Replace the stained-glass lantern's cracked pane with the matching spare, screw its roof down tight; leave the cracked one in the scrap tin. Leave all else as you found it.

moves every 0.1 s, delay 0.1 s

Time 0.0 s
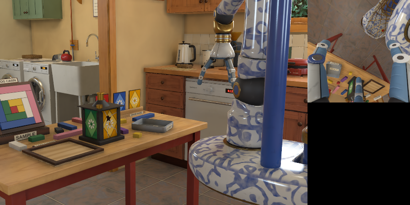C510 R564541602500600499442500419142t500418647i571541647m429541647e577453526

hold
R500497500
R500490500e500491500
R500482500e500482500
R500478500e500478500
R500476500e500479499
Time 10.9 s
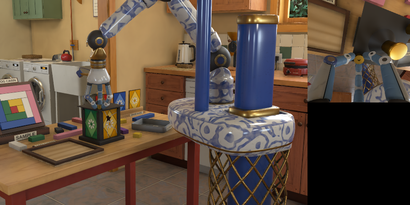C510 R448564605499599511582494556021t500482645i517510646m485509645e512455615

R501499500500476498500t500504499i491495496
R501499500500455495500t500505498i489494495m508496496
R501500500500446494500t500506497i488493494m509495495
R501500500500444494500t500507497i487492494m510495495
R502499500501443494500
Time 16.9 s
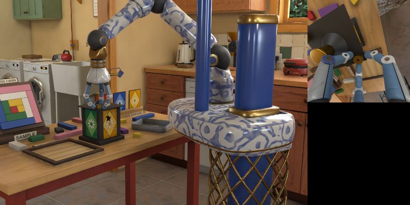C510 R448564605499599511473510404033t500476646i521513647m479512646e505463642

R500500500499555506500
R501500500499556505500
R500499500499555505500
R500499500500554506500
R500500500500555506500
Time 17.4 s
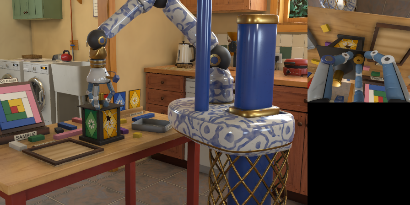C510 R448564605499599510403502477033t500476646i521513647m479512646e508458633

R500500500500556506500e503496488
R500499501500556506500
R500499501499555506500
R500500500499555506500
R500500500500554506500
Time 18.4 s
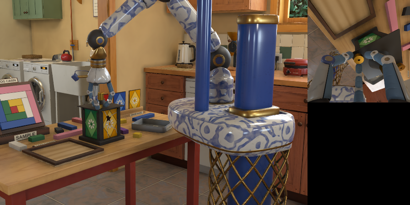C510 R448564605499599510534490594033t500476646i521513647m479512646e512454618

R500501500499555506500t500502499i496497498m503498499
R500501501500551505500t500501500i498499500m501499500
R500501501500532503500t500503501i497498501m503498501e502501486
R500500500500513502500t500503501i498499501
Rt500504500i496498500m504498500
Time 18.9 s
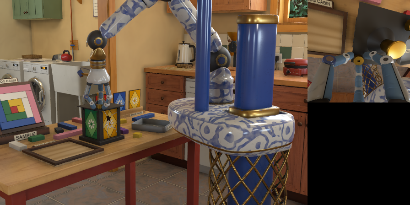C510 R448564605499599510588496547026t500479647i518511647m482511647e513455611

Rt500502499i497498499m503498499
Rt500505498i493496497m507496497
Rt500506497i492495496m509495495
R500500500500496499500
R500500500500476497500t500506498m509495496
R500499500501454495500
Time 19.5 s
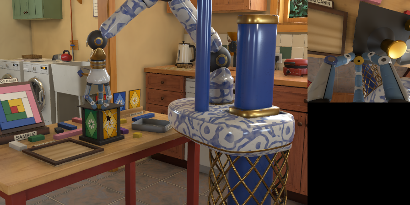C510 R448565605499599510579494561021t500481646i515509646m483509646e513455612

R500499500501445494500t500506498i492495496m510495496
R500500500500443494500t500507497i491494495m511495495
R500500500500442494500t500508497i490493495m513495494
R500499500500443494500i489492494
R500499500500444494500
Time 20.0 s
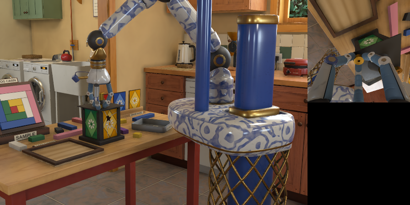C510 R447564605499599510483490598020t500482646i515509646m483509646e511455620

R500500500501443494500
R500500500501443494500t500508496m514495493
R500500500501442493500
R500500500500442493500
R500500499500443494500
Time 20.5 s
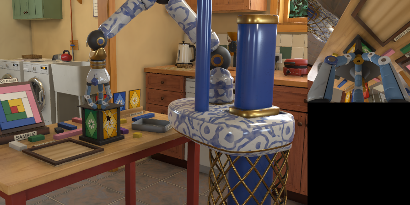C510 R447564605499599510402498519020t500482646i514509645m483508646e509457627

R500500499501442494500i491493495
R501500499501442494500
R501500499500442494500
R501500499500442494500
R501500499501443494500e494509518
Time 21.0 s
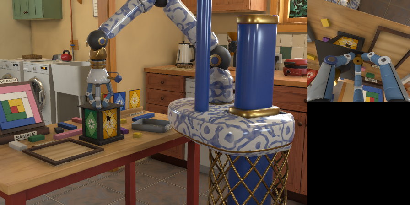C510 R448564605499600510431506428020t500481646i514508645m483508646e507459635

R501500499501443494500t500510496i492493497m514497494
R501500499501443494500
R501500499501442494500
R501500499501443494500
R501500499501443494500
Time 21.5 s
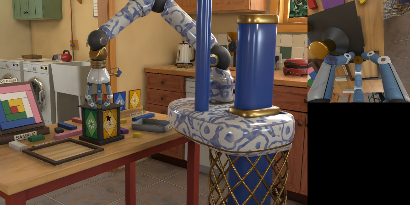C510 R448564605499599510533510406020t500480647i515507646m485508646e504464644

R501500500501443494500i490495495m512498495
R501501500500443494500
R501501499500442494500e494515516
R501500499501442494500i488494494m510497496
R501500499501443494500
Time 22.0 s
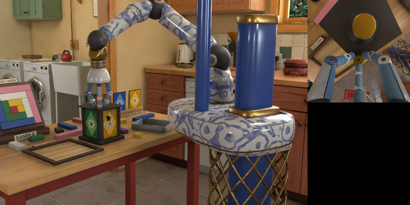C510 R448564605499599510599502488020t500481646i517508646m486509645e501471652

R501501499501443494500
R501501499500442494500e494517513
R501500499500447494500
R500500500500467497500
R500501499500489499500
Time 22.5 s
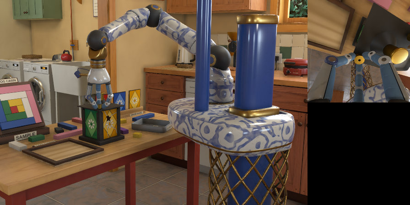C510 R447564605499599510569493572020t500483646i517509647m486510646e499478658

Rt500506497i488493494m508496496
Rt500505498i490494495m506496497
Rt500504498i492495496m505497497
R501500499500501500500t500501500i497498499m502499499
R501500500500503500500t500499500i501500500m500501500
R501500500500512501500t500499500m499501500
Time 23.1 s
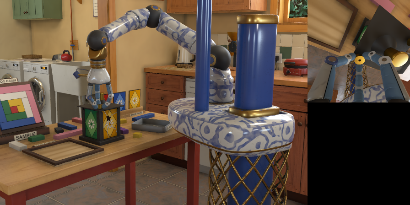C510 R448564605499599510568493573021t500482646i518510647m485510646e499478658

R500500500500523502500t500498500i501501500m498501500
R500500500500537504500t500498500i501501500m497501500
R500499501500549505500t500497499i502502499m497502500e504489492
R500498501500555506500t500498500i502502499
R499498500500554506500t500498500m497501500
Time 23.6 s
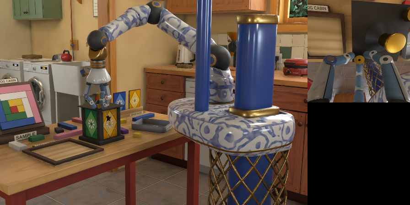C510 R448564605499599510599499517028t500479645i520511647m482512646e501473653

R500498500499555505500t500498501i501501500
R500499501499555505500
R500499501500555506500m498500501e504489488
R500499500500555506500t500499500i499500500
R501500500500555506500
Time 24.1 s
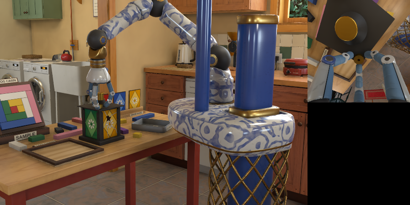C510 R447563605499599511563509423033t500477646i522512647m479513646e504466646

R500500500499555505500
R500499500499555505500
R500499501500555506500
R500499500500555506500
R500500500499554506500
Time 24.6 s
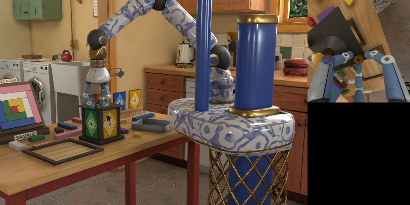C510 R447563605499599511453509412033t500476646i521512647m479513647e507460637

R500500501499555505500
R500499500500555505500
R500499500500555506500e503496488
R500500500500554506500
R501500501499555506500
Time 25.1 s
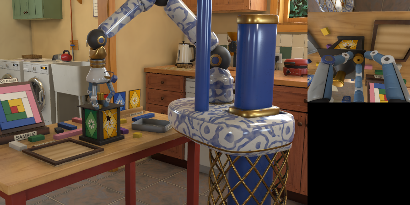C510 R447563605499599511401501488033t500476646i521512646m479513647e509457630

R500499500499555506500
R500499500500555506500
R500500500500555506500
R500500500499554506500
R500499501499554506500
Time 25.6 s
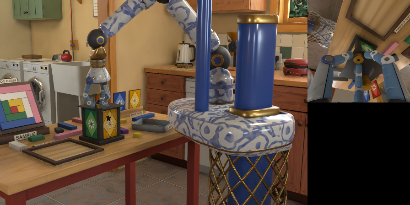C510 R447563605499599510441491580033t500476646i521512646m478513647e511455622

R500500501500554505500
R500501500500555505500t500501500i499499500m502499499
R500502500500554506500t500503499i496497498m505497498
R501501500500551506500t500501500i498499500m502499500
R501500500500532504500t500504501i497498501m503498501
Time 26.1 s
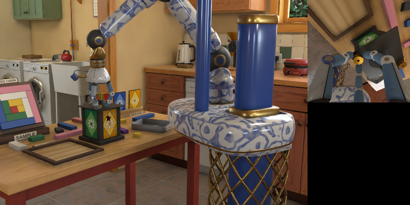C510 R447564605500599510540491591028t500477646i519511646m481511646e512455614

R500500500500512502500t500503501i498499501m503498501
Rt500504500i497498500
Rt500502499i497498498m503498498
Rt500504498i494497497m507496496
Rt500503498i496498498m505496497
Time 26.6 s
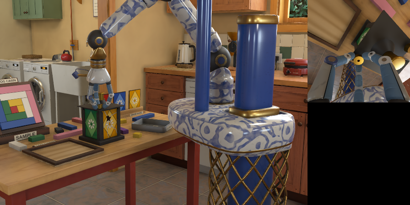C510 R447564605499599511558492581022t500481646i515509646m483510646e513454614

R500500500500496499500t500504498i495497498m507495497
R500500500500476497500t500505497i494497497m508495496
R500499500500454495500t500505498
R500499500500444494500t500505498i495495497m509496496
R500500499501443494500t500506498i494494497m510496496e496502517
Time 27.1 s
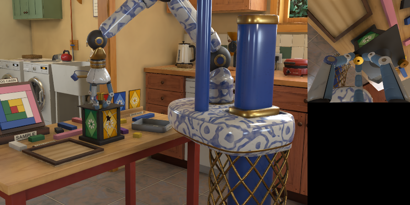C510 R447564605499599510503490599021t500481646i514509645m484509646e512455618

R500500499501443494500t500507497i493493496m510495495
R500499500500444494500t500507497i492493496m511494495
R500500500500443494500
R501500500500443494500i493493496
R501500499500443494500t500508497m510494495
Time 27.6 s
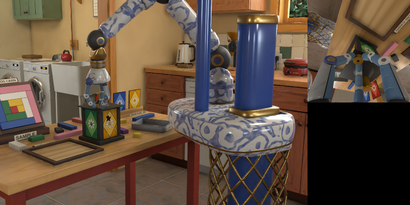C510 R447564605499599510413494548020t500481646i514509645m485509646e510456626

R501500500500443494500
R501500500500442494500
R501500500500443494500
R501500500500443494500
R501500500500444494500
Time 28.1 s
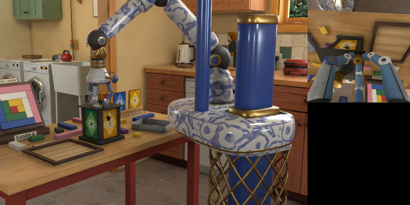C510 R447564605499600509417504444020t500481646i514509645m485509646e508459634

R501500500500444495500
R501500501500443495500t500509496i495493497m509494495
R501500501500443495500e495511520
R501500501500442495500
R500500501500443496500
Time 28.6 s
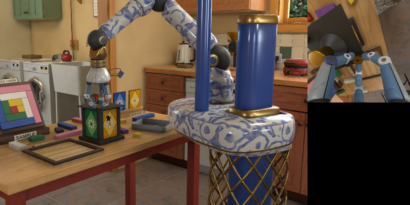C510 R448564605500600508512508401020t500481646i514508645m485509645e505464644

R500500500500443496500
R500500500500443496500
R500500500500443496500
R500500500499444496500e495515517
R499500500499443496500i493493496m507494497
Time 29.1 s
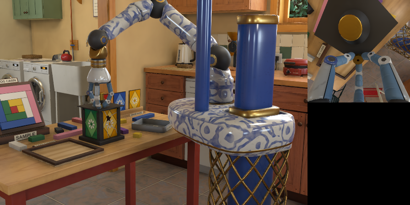C510 R448564605500600507594502466020t500481646i515508645m486509645e503471653

R499500500500443497500
R499500499500442497500
R499500499499443497500e495517514
R499499499499447497500i492492495m506492496
R500498499500467499500
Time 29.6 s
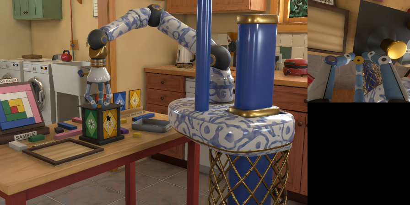C510 R447563606500600505575496566020t500481646i515508646m486510646e500479660

R500497498500488500500
R500497498
hold
hold
R501481500499511501500
R503464504499524501500
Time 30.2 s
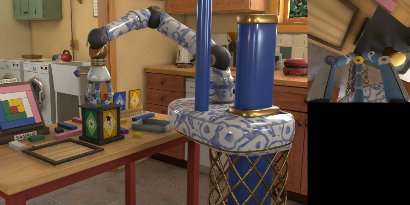C510 R448562606500600505569496572020t500481646i515508646m485509646e502477661

R511459517499538502500e527472504
R518463531499548502500
R526477544498553502500
R530494550498554502500
R531507551498554501500
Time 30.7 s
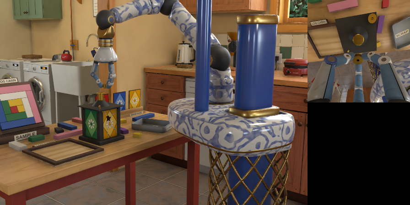C510 R456545621498600503600502499020t500480646i515508645m485508646e524460666

R532514551498555501500
R531519550498554501500
R530522549498553500500
R529525548498553500500
R529526547498554500500
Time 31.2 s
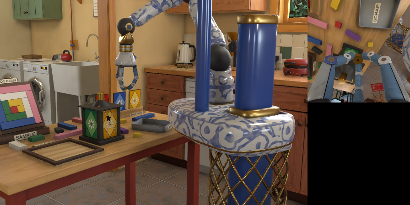C510 R474556652498600501540502408020t500480646i515508645m485508646e544451665

R528527546498553500500e512497501
R527528545498553500500i493493496m506493497e508501505
R527530545498553500500e503503507
R527532544498553500500e500506510
R527533543498553500500e497510513
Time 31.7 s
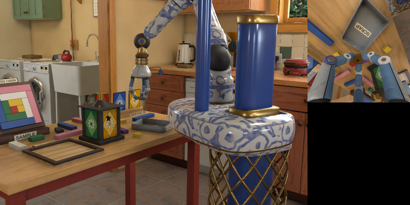C510 R489573677497600498442496419020t500480646i515508645m485508646e548452669

R527534543498553499500e495513516
R526536542498554499500e493516519
R523537539498552499500e491519521
R519535533498546499500e489521520
R514532524499537499500e488519516
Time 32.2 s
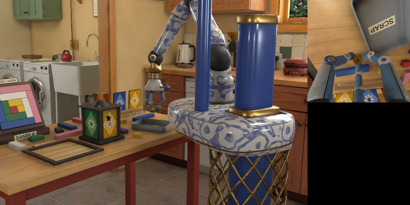C510 R501591697496600496400496496020t500480646i515508645m485508646e544462681

R508524512500521499500
R502515503
R500507500
Rt500507497i498495498m502496498
R499500499500500500500i497495498
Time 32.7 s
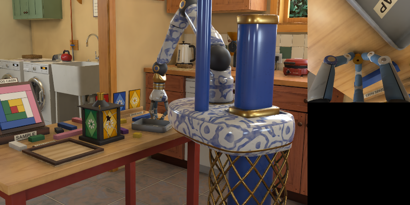C510 R504601702496600497403497523020t500480646i515508645m485508646e541467684

Rt500510495i496494497m504495497
Rt500508497i496495498m504496498
Rt500502499i499498499m501498499
R500500500t500499500i501500500m499500500
Rt500498500i501501500m499501500
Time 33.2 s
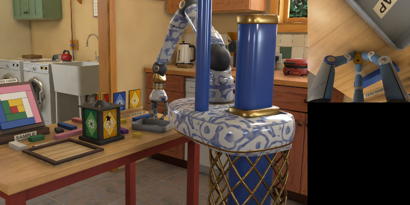C510 R504601702496600497403497523021t500480646i515508645m484509646e541467684

Rt500498500i502501500m498501500
Rt500498500i502501500m498501500
Rt500497500i503501500m497501500
Rt500497500
Rt500497500
hold
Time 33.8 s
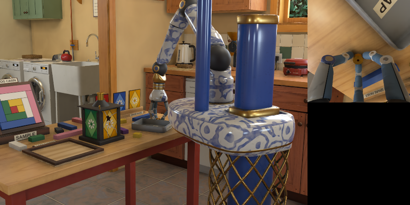C510 R504601702496600497403497523030t500475646i519510646m480510646e541467684

R500498500500501500500t500499500
R498487498500504500500
R494475494500510500500t500501500i501501500m498502500
R484468484499521499500i502502500
R473467474497532498500i502502501
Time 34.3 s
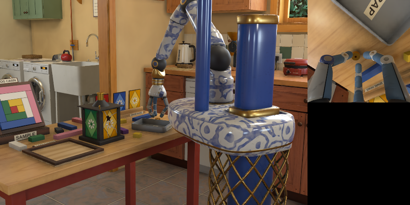C510 R500591699496600497408497539032t500475646i520511646m479512646e540460677

R467468468497537497500i502502501
R466470466497537497500
R466472465497536498500
R466474466497536498500
R465474465497537498500
